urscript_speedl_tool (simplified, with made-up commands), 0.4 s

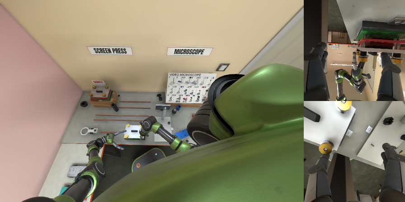R -38 908 222, 15 98 8, 82 -17 55, 126, tips 0 -72 147, 12 74 147, -12 74 146. L -253 949 179, 92 40 -1, 2 -2 100, 126, tips 0 76 145, 12 -74 147, -12 -74 147. Base. Camera 1021, 0 85 52, 100 0 0

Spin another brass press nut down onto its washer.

right: speedl(in_tool([0.042, 0.031, 0.008, 0.00, 0.00, 0.00]), a=5)
right: rq_move(0)
right: set_thumb([0.000, -0.003, -0.001])
right: set_index([0.000, 0.000, 0.000])
right: set_middle([0.000, 0.000, 0.000])
left: speedl(in_tool([0.001, 0.003, -0.002, 0.00, 0.00, 0.00]), a=5)
left: rq_move(1)
left: set_thumb([0.000, -0.004, 0.001])
left: set_index([0.000, 0.000, 0.000])
left: set_middle([0.000, 0.000, 0.000])
set_base([0.001, 0.001, 0.001])
